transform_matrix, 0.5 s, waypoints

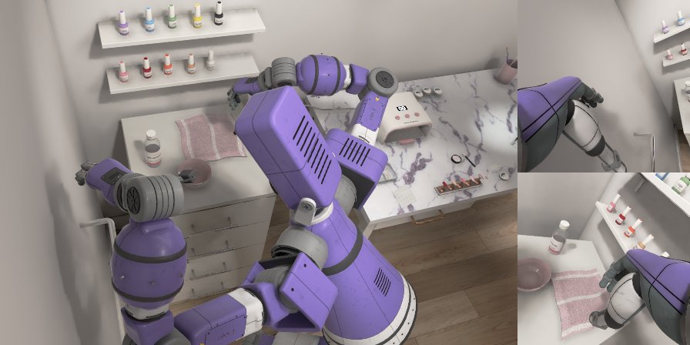R 459 -339 996, 2 0 -100, 100 -2 2, 43, tips 15 18 124, 21 75 125, 4 76 125, -12 76 122. L 431 273 1297, 23 -7 -97, -95 21 -24, 96, tips 15 12 123, 21 -106 124, 4 -106 125, -13 -107 122. Camera 16 651 2078, 21 -58 -79, -88 -46 11
right matrix: 0.016 1.000 0.017 0.459 1.000 -0.016 0.001 -0.339 0.002 0.017 -1.000 0.996; gripper: 0.043; thumb: 0.015 0.018 0.124; index: 0.021 0.075 0.125; middle: 0.004 0.076 0.125; ring: -0.012 0.076 0.122
left matrix: -0.225 -0.947 0.231 0.431 -0.974 0.213 -0.074 0.273 0.021 -0.242 -0.970 1.297; gripper: 0.096; thumb: 0.015 0.012 0.123; index: 0.021 -0.106 0.124; middle: 0.004 -0.106 0.125; ring: -0.013 -0.107 0.122

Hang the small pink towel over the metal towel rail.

right matrix: 0.018 1.000 0.016 0.464 1.000 -0.017 -0.002 -0.357 -0.002 0.016 -1.000 0.876; gripper: 0.040; thumb: 0.015 0.019 0.124; index: 0.021 0.074 0.125; middle: 0.004 0.075 0.126
left matrix: -0.235 -0.896 0.377 0.331 -0.966 0.259 0.012 0.325 -0.109 -0.361 -0.926 1.280
